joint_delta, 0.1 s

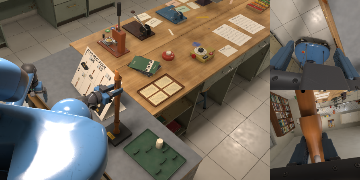R joints 1 2 127 -58 -69 42, 531 -398 396, 58 -80 -15, 81 58 0, 32. L joints -16 41 68 0 -110 16, 636 54 219, 0 0 -100, 0 -100 0, 94. Torso joints 755. Base. Camera -480 -320 1409, 70 -12 -71, -10 -99 6

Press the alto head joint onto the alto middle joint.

R498499500498499502530 B500500500
